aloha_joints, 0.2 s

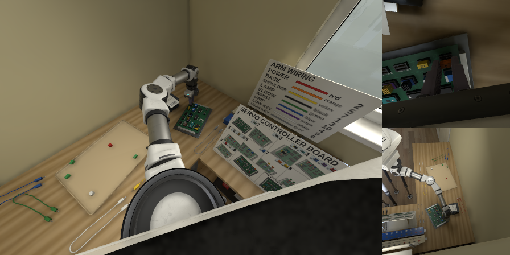R joints -9 90 110 54 77 74 -93, 878 -192 62, 0 0 -100, 77 -64 0, 18. Torso joints 688. Base. Head -15 55. Camera 240 -19 689, 56 -15 -82, -26 -97 0
[-0.153, 1.576, 1.925, 0.940, 1.351, 1.290, -1.627, 0.16, 0.688, 0.000, 0.000, 0.000, -0.262, 0.959]

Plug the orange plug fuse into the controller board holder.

[-0.154, 1.575, 1.926, 0.939, 1.351, 1.289, -1.625, 0.00, 0.688, 0.000, 0.000, 0.000, -0.262, 0.958]
